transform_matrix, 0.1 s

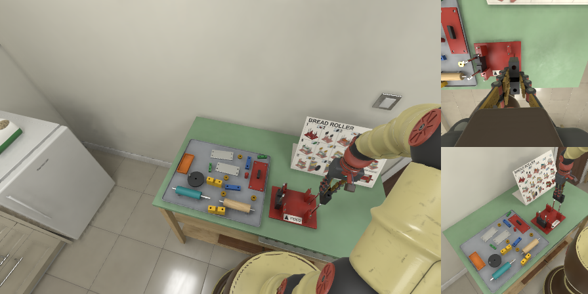R 391 -269 227, 0 0 -100, -31 -95 0, 21. Base. Camera 51 184 975, 62 -4 -79, -6 -100 0
matrix: 0.951 -0.310 -0.003 0.391 -0.310 -0.951 0.001 -0.269 -0.003 0.000 -1.000 0.227; gripper: 0.021
base: 0.000 0.000 0.000

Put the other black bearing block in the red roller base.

matrix: 0.951 -0.310 -0.003 0.391 -0.310 -0.951 0.002 -0.271 -0.003 -0.001 -1.000 0.220; gripper: 0.000
